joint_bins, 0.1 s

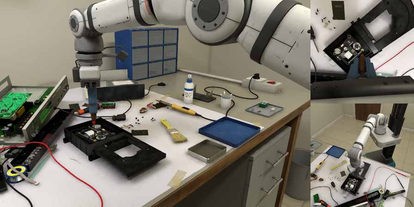R joints -49 61 39 0 80 126, 541 560 124, 0 0 -100, -97 -22 0, 15. Torso joints 402. Camera -95 372 363, 94 2 -33, 3 -100 1

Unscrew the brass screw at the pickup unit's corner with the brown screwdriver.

128 128 128 128 128 82 13 128
